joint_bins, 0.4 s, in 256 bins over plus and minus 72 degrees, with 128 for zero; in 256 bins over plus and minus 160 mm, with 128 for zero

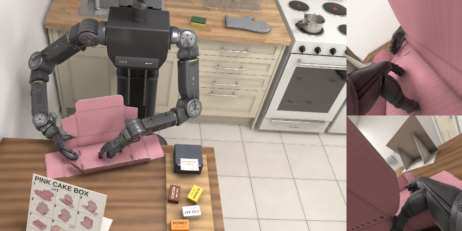R joints -11 52 -14 94 139 -39 -19, 421 -238 874, -2 97 -26, 100 0 -8, 81, tips 9 -18 99, 18 89 104, 3 91 104, -11 92 101, -24 90 85. L joints 32 12 -57 92 48 -63 -11, 421 -97 835, -11 -8 -99, -37 93 -3, 77, tips 14 4 104, 20 -86 105, 5 -86 105, -8 -34 56, -18 -32 50. Torso joints 770. Base. Camera 1424 28 2148, -69 9 -72, 2 99 10

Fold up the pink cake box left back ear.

111 122 140 141 129 154 128 255 129 127 127 128 132 126 128 131 127 128 131 127 128 130 126 128 128 128 128 128 128 128 233 128 128 128 128 128 128 128 128 128 128 128 128 128 128 128 128 128 128 128
